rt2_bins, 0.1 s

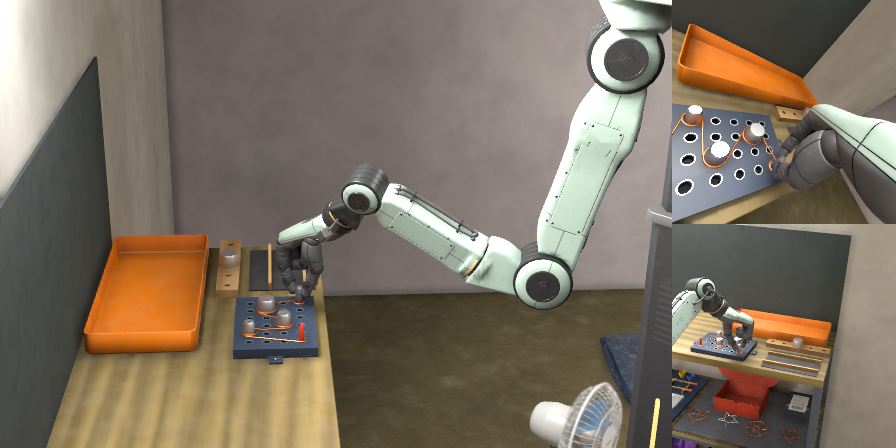R 547 276 51, 7 -1 -100, 99 14 7, 1, tips 20 42 148, 22 70 150, 8 54 76, -13 52 67. Base. Camera -828 1515 915, 67 -65 -37, -70 -72 0

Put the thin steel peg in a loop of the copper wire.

0 127 128 126 128 128 128 255 128 128 128 128 128 128 128 128 128 128 128 128 128 128 128
